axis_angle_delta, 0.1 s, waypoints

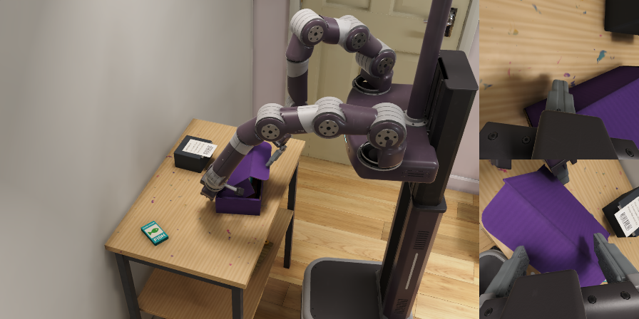R 428 -13 185, 53 15 -84, 73 -58 36, 94. L 592 67 54, 21 -49 -85, -41 -83 37, 0. Base. Camera 318 1453 1403, 9 -76 -65, -99 -11 -1

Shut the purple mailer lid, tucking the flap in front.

right position: 1.1 0.0 -2.4; rotation: -0.06 0.99 0.09 4.4; gripper: 9.4
left position: -0.5 -0.2 -0.4; rotation: -0.17 0.95 -0.27 0.4
base: 0.0 0.0 0.0
